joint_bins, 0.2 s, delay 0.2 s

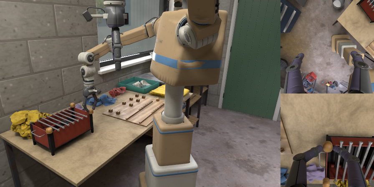R joints 72 11 -98 49 -69 -5 82, 456 -198 164, 0 1 -100, 69 73 1, 27, tips 0 -21 145, 0 23 147. L joints 158 42 -135 111 -84 44 -129, 321 363 559, 0 0 -100, 0 -100 0, 126, tips 0 75 146, 0 -74 147. Torso joints 724. Base. Camera 351 967 672, -16 -93 -34, -99 16 1

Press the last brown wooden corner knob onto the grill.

127 163 126 188 128 117 150 73 128 128 128 128 128 128 128 128 128 128 128 128 128 255 128 128 128 128 128 128 128 128 128 128
